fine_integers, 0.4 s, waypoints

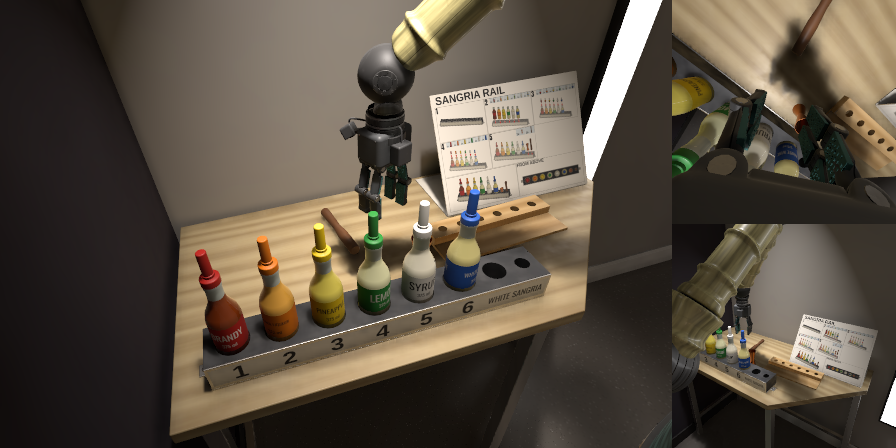R 687 -110 199, 0 1 -100, 11 -99 -1, 55. Camera 208 276 623, 68 -40 -61, -55 -84 -6
68713,-11008,19854,-31251,-1803,-34,5496

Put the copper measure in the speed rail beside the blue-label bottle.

64544,-17483,14454,-31353,-2086,-27,6440
